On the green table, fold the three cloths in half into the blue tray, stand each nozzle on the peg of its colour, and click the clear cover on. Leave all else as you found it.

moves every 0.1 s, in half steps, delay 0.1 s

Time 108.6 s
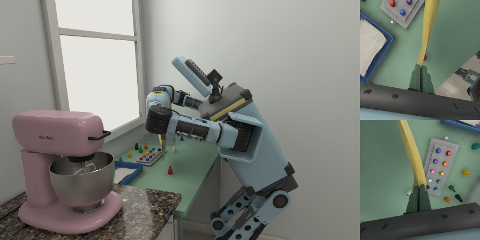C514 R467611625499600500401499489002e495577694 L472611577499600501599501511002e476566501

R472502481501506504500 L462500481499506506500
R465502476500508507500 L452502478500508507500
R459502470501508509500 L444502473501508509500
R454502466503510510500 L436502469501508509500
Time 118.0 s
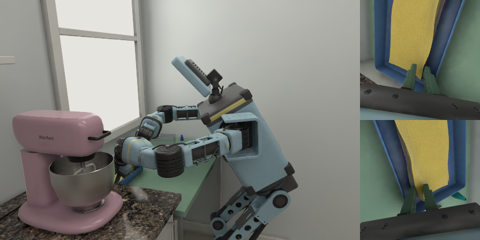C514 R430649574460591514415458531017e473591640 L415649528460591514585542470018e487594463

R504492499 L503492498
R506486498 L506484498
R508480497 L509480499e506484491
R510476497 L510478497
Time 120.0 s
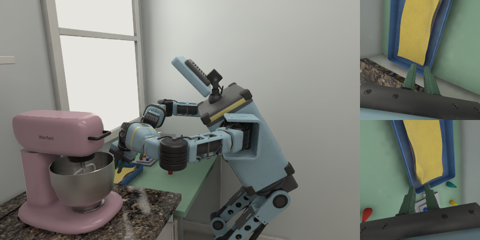C514 R440631571463592513413461531023e473582640 L422631525460591514585542470018e491586458

R563514502493500483500
R577516501493500480507e500514517
R586520503493500476500e500516514
R589520501491500474507
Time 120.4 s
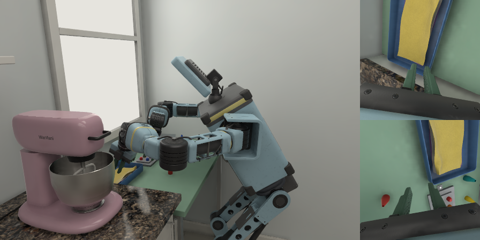C514 R455635572475597509409474533037e473585643 L422631525460591514585542470018e491586458

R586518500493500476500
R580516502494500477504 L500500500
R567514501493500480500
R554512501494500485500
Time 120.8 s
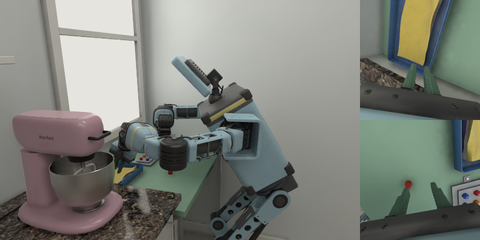C514 R474639572493600503406492534048e473591647 L422631525460591514585542470018e491585458

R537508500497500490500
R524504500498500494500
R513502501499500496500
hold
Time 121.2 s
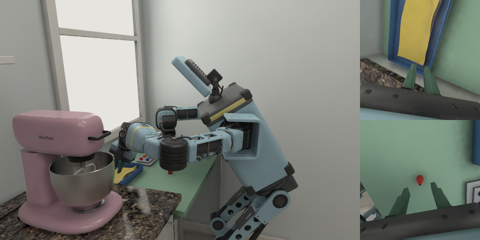C514 R481640572499600500406499534048e473594648 L422631525460591514585542470018e491585458

hold
hold
R499500508
R498502518
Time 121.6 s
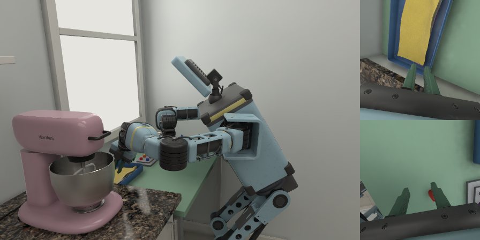C514 R481640572500600500406500534048e473594648 L422631525460591514585542470018e491585458

R498504531e504496534 L500500500
R497504541
R494504551
R494506553
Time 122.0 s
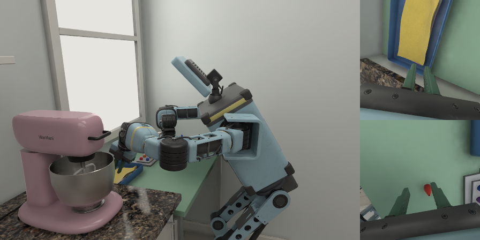C514 R481641580500600500406500534048e474594655 L422631525460591514585542470018e491586458

R497516544
R499526530
R500534514500500500500
R498540504
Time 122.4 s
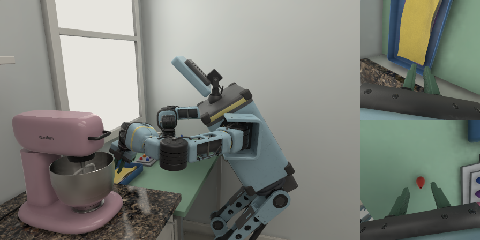C514 R480645588500600500406500534048e477597665 L422631525460591514585542470018e491585458

R500542500
R500538500
R500528500
R500518500
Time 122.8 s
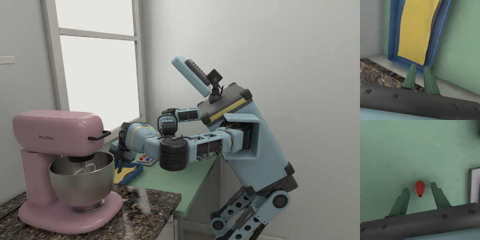C514 R480654589500600500406500534048e478602665 L422631525460591514585542470018e491585458

R500510500
hold
hold
hold
R500500500500500500496
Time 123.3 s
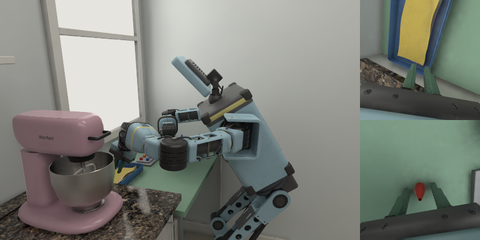C514 R480656589500600500406500534048e478603665 L422631525460591514585542470018e491585458

hold
R500500500500500500496
R500500500500500500496
R500500500500500500496
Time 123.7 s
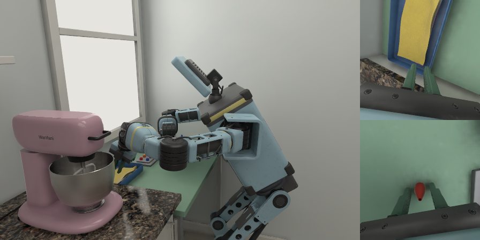C514 R480656589500600500406500534042e478603665 L422631525460591514585542470018e491585458

R500500500500500500496
R500500500500500500496
R500500500500500500496
R500500500500500500496
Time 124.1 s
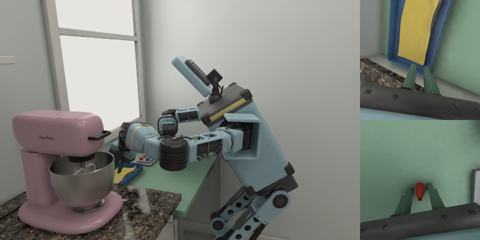C514 R480656589500600500406500534032e478603665 L422631525460591514585542470018e491585458

R500500500500500500496
R500500500500500500496
R500500500500500500496
R500500500500500500496
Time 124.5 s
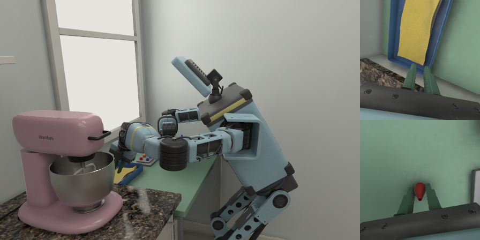C514 R480656589500600500406500534026e478603665 L422631525460591514585542470018e491585458

hold
R500500500500500500496
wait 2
R500492500500500500505
R498482501
R497468502
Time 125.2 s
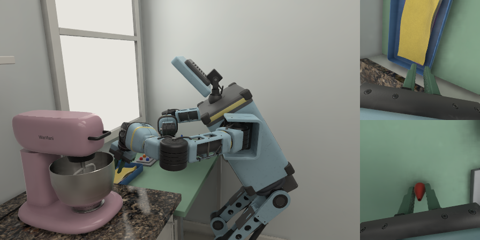C514 R480654589500600500406500534024e478603665 L422631525460591514585542470018e491585458

R497458502e496470505
R492452503
R488452504
R478460511
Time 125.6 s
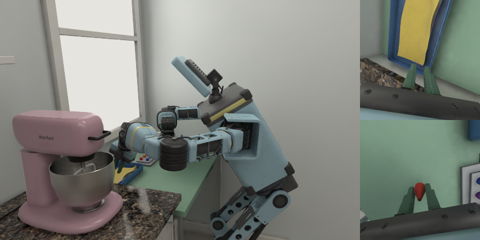C514 R479645589500600500406500534024e478597666 L422631525460591514585542470018e491586458

R464470518
R451482525
R439494531
R431500534
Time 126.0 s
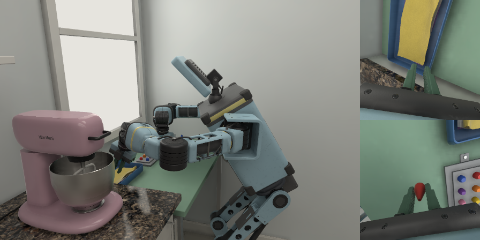C514 R470639594500600500406500534024e479594669 L422631525460591514585542470018e491586458

R426502538
R425502539
R425502536e504492509
R430502536
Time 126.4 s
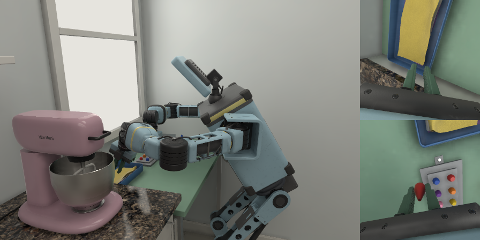C514 R454640602500600500406500534024e481594673 L422631525460591514585542470018e491586458

R434500532
R445502527
R458500520
R470500514
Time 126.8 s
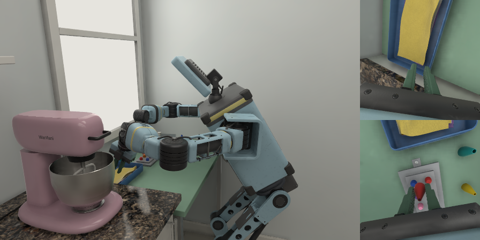C514 R440640609500600500406500534024e481593674 L422631525460591514585542470018e491585458

R481500508
R491500504
hold
hold
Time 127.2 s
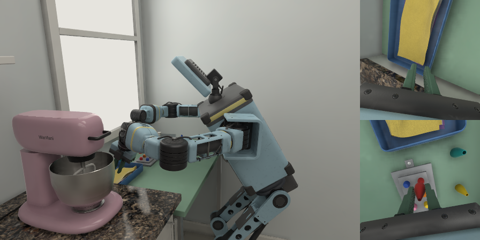C514 R437640610500600500406500534024e481593673 L422631525460591514585542470018e491585458

hold
R500508500
R498518501
R497524502
R498526501
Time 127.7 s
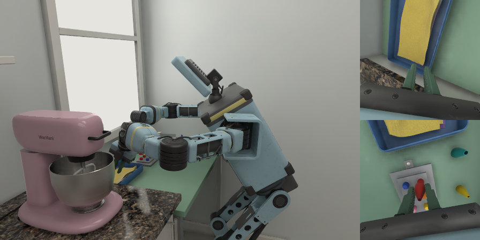C514 R437642611500600500406500534024e481594673 L422631525460591514585542470018e491585458

R500524503
R500518503
R500514500
R499514498
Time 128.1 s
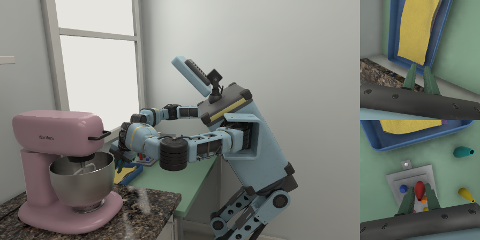C514 R436647611500600500406500534024e481596674 L422631525460591514585542470018e491585458

R500516500
R500514500
R500512500
R500512500
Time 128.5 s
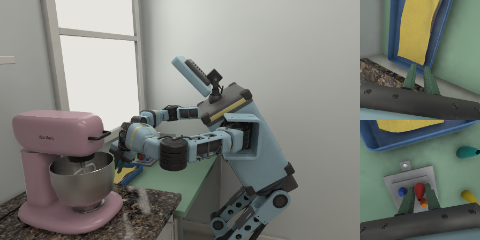C514 R436650611500600500406500534024e481598674 L422631525460591514585542470018e491585458

hold
hold
hold
R500506500502500499512
hold
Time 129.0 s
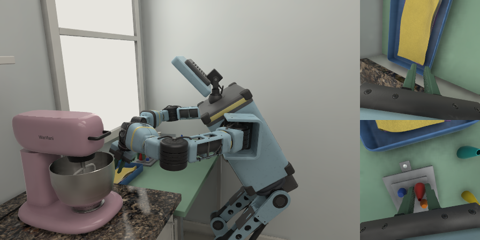C514 R436651611500600500406500534024e481599674 L422631525460591514585542470018e491585458

R500504500500500500500
hold
hold
R500498500
R500496500
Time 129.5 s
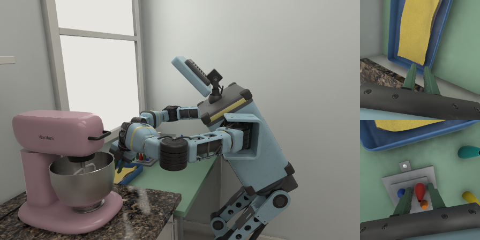C514 R436651611500600500406500534036e481599673 L422631525460591514585542470018e491585458

R500492500
R500486500e498486501 L498496504
R500478500 L496494508
R500466500 L493492510
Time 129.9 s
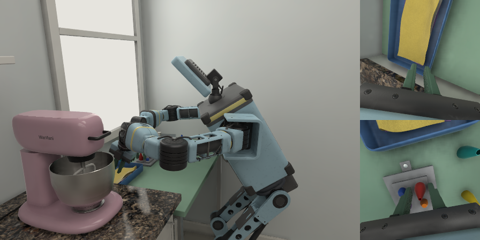C514 R436650611500600500406500534036e481597673 L421631526460591514585542470018e491585458

R500454497 L490488514
R498452487 L490486517500500500504
R496458473 L488488521
R493466456 L486490522500500500508
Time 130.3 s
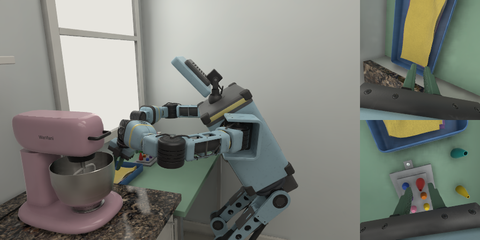C514 R436641610500600500406500534036e480593672 L420628529460591514585542470021e489584461

R491476440 L483490522
R492480430 L483490522498500501507
R491484428e482482437 L485490523e487488524
R492486434 L486490522500500500506e488490521
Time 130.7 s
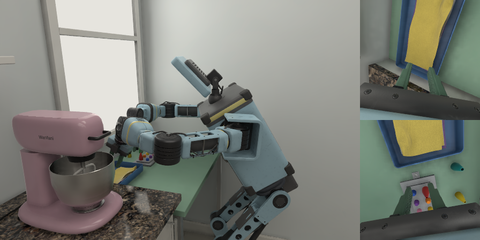C514 R434634597500600500406500534036e476590661 L416626534460591514585542470036e485583466

R492486444 L488492518e492492516
R494490457 L492496513
R496494471 L494496509
R498496484 L496498505
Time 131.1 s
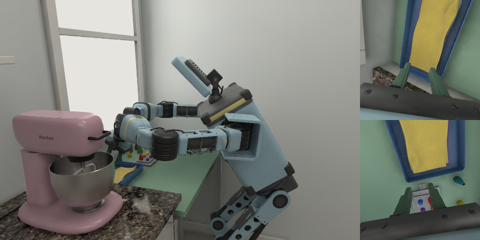C514 R433632585500600500406500534036e473587649 L414624538460591514586542470042e483581471

R498498494
R499500498
hold
L500500500
B500501498
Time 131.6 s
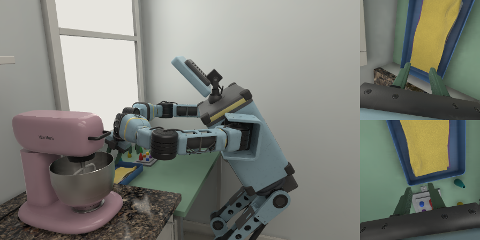C514 R432631583500600500406500534036e473587647 L413624538460591514585542470042e482581471

B499501493
B498502486
B497504479
B496506471
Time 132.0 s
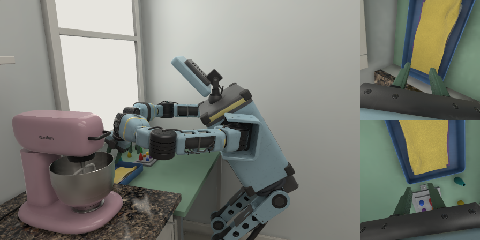C514 R433631585500600500407500536036e475587649 L413624541461591515585542468042e481581473

B495507464
B494508458
B493509451
B493510445
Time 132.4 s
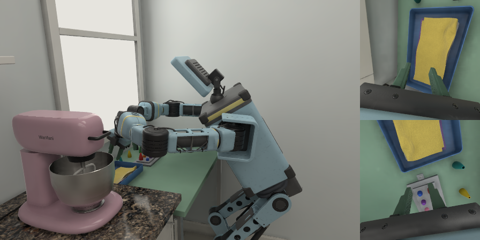C514 R437631597500600500411500545036e485587656 L412624555463591519581542459042e472581480

B492511440
B491513436
B491514431
B491514427
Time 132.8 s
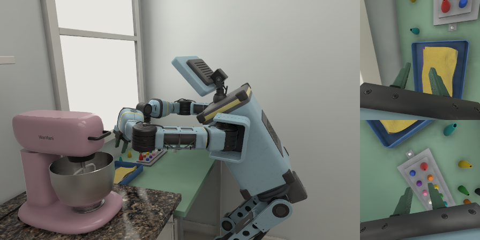C514 R445631614500600500419500559036e505587665 L414624577466591525574542447042e460581495

B490514424
B490515421
B490516419
B490516418
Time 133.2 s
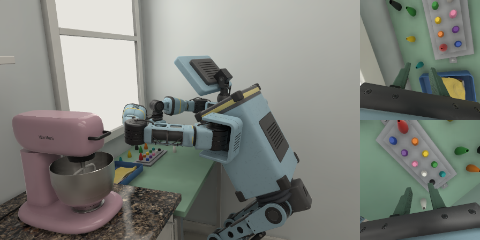C514 R464631638500600500437500578036e532587672 L424624610473591532557542430042e449581517

B489516418
B489515418
B490515419
B490515420
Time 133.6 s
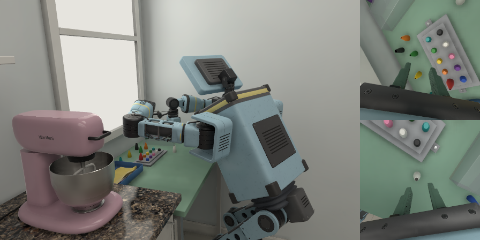C514 R487631656500600500458500591036e562587672 L442624639483591538538542418042e443581543

B490515421
B490515424
B490514428
B491513432
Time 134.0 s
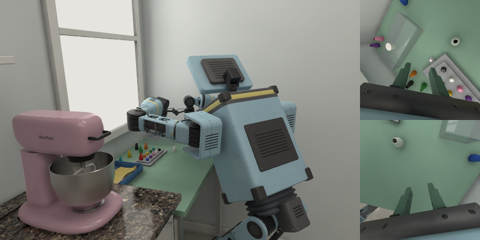C514 R514631668500600500482500598036e590587665 L466624662492591541517542411042e443581568

B492512437
B492511442
B493510447
B494509453
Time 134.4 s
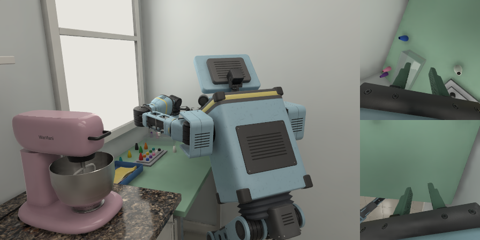C514 R537631672500600500501500600036e611587655 L488624676500591542499542409042e448581589

B494508459
B495506466
B496505473
B498504480
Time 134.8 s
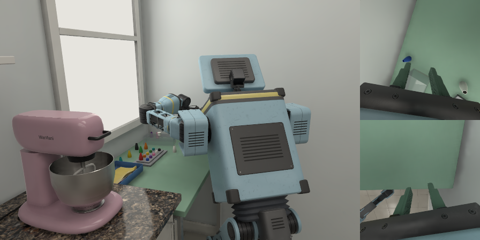C514 R552631672500600500514500599036e623587646 L504624682506591542487542410042e453581601

B499502487
hold
hold
hold
